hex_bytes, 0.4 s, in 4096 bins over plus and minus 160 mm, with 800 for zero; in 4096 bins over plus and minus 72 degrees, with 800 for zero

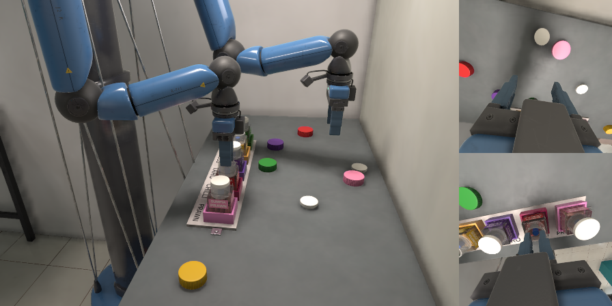R -18 430 814, -1 100 0, -17 0 -99, 17. L 287 399 946, 0 100 0, -16 0 -99, 72. Base. Camera 541, -1 45 89, 100 2 0

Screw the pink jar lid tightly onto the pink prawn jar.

8008017A4800800800D108008008008008008003BA800800800
